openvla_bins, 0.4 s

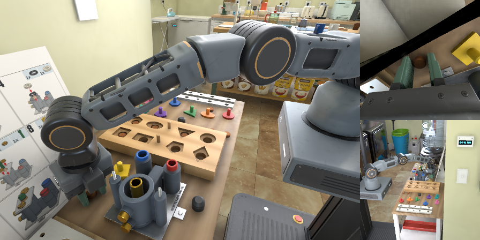R -196 156 421, -10 80 59, 66 -39 64, 29. Base. Camera 380, 2 -84 -54

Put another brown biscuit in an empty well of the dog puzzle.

128 128 128 130 128 128 68 128 128 128
